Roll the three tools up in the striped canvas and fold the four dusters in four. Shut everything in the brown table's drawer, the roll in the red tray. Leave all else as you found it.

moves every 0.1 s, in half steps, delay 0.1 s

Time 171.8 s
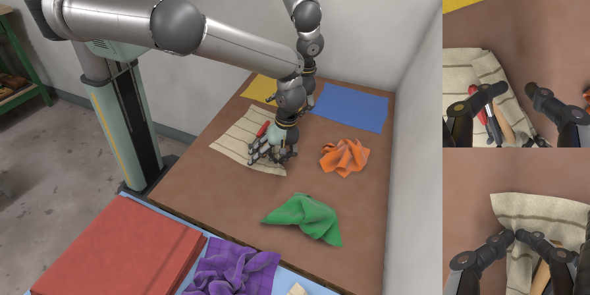C544 R541653390500600500401500513000t500489645i523587641m500506647r477587641e476545374 L560639434500600500574500432019t500519645i523398629m500483646r477397629e536535497

R499496496501502504500
R501492496501504504500
R503488495501504504500
R504486493501504504500
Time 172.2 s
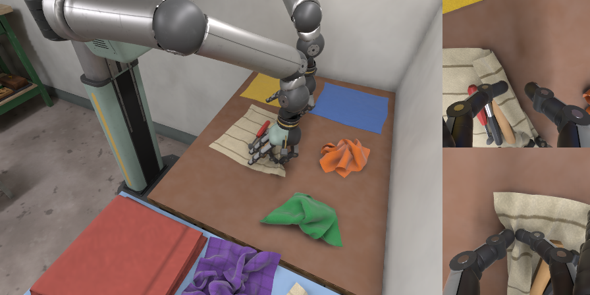C544 R541652389498600501401498515000t500489645i523587641m500506647r477587641e476546376 L560639433500600500574500432019t500519645i523398629m500483646r477397629e536535497

R502486493501504504500
R504486493502506506500
R504488493503506505500
R504490493503504503500
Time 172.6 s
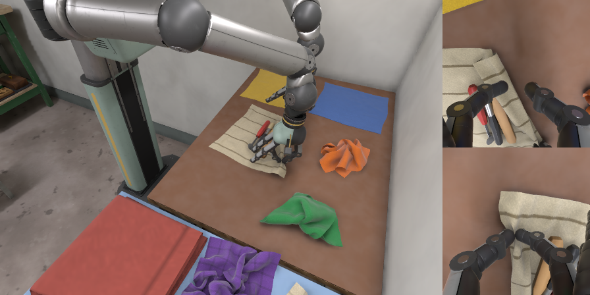C544 R543649387494600503402494519000t500489645i523587641m500506647r477587641e478546379 L560639434500600500574500432019t500519645i523398629m500483646r477397629e536535498

R504490491501504504500
R504490493502504506500 L496498501
R504490493502506506500
R504492493501506504500
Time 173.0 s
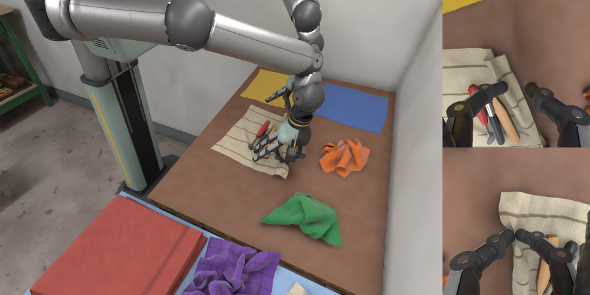C544 R544647385490599504403489522000t500489645i523587641m500506647r477587641e480547383 L560639434500600500574500432019t500519645i523398629m500483646r477397629e536535498

R504492491501504504500
R504492491501506504500
R506490492501506504500
R506492492501504504500
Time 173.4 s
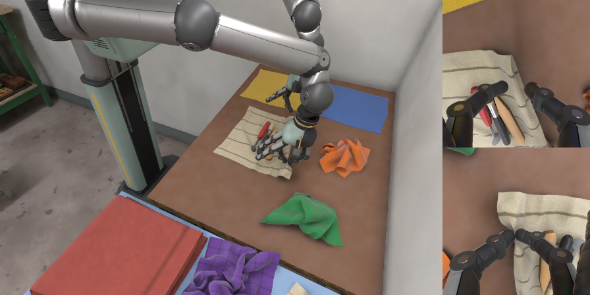C544 R546646383487599506404486526000t500489645i523587641m500506647r477587641e482550390 L560639434500600500574500432019t500519645i523398629m500483646r477397629e536535498

R502492493501504502500e508516529
R497494497e503504510
R495496497e500506506
Re502508506
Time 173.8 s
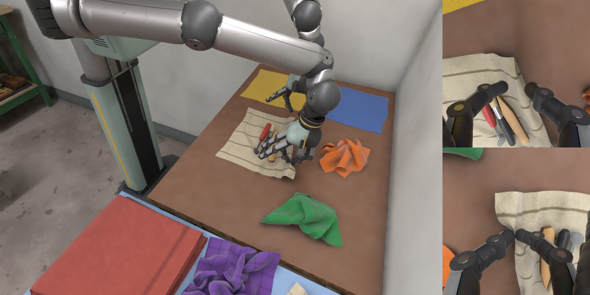C544 R548645382486599507405484528000t500489645i523587641m500506647r477587641e484552395 L560639434500600500574500432019t500519645i523398629m500483646r477397629e536534498

hold
hold
hold
hold
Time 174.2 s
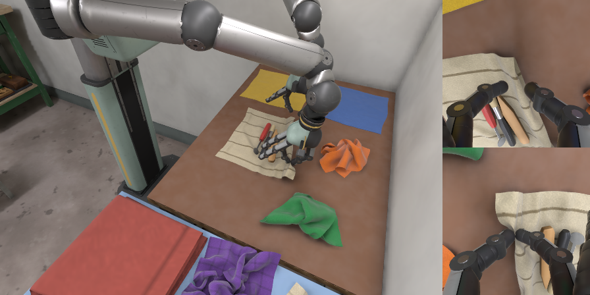C544 R548645382486599507405484528000t500489645i523587641m500506647r477587641e484552396 L560639434500600500574500432019t500519645i523398629m500483646r477397629e536534497

hold
R490496501
hold
hold
hold
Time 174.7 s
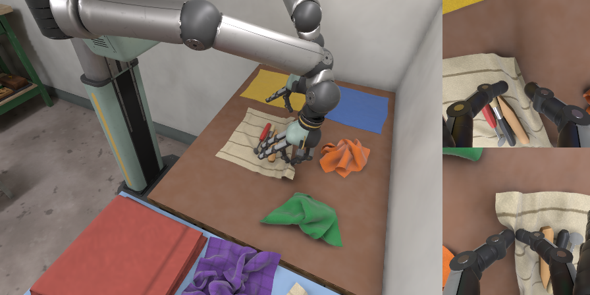C544 R547645382486599507405484528000t500489645i523587641m500506647r477587641e484551394 L560639434500600500574500432019t500519645i523398629m500483646r477397629e536534497

R492498502
hold
hold
hold
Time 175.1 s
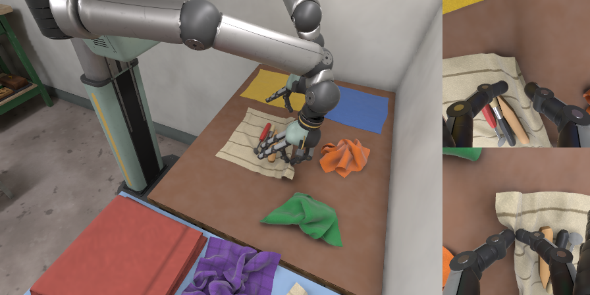C544 R547645382486599507405484528000t500489645i523587641m500506647r477587641e484551394 L560639434500600500574500432019t500519645i523398629m500483646r477397629e536534497

hold
L501498498
L506500492
L511502487
